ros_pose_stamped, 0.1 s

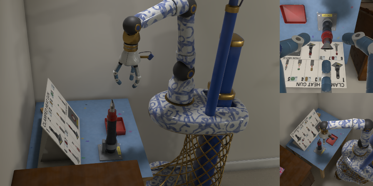R 371 214 391, 1 -1 -100, 44 90 0, 60, tips 0 -38 146, 33 19 147, -33 19 147. Base. Camera 528 1419 1026, -15 -86 -49, -99 13 7
pose: {position: {x: 0.3712, y: 0.2135, z: 0.3913}, orientation: {x: 0.225, y: 0.974, z: -0.002, w: 0.003}}
gripper: {position: 0.0600}
thumb: {thumb_x: 0.0000, thumb_y: -0.0385, thumb_z: 0.1462}
index: {index_x: 0.0328, index_y: 0.0187, index_z: 0.1465}
middle: {middle_x: -0.0327, middle_y: 0.0188, middle_z: 0.1466}
base: {forward: 0.0000, left: 0.0000, turn_left: 0.000}

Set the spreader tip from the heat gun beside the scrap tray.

pose: {position: {x: 0.3832, y: 0.2119, z: 0.3661}, orientation: {x: 0.225, y: 0.974, z: -0.002, w: 0.004}}
gripper: {position: 0.0603}
thumb: {thumb_x: 0.0000, thumb_y: -0.0378, thumb_z: 0.1456}
index: {index_x: 0.0331, index_y: 0.0189, index_z: 0.1466}
middle: {middle_x: -0.0330, middle_y: 0.0191, middle_z: 0.1466}
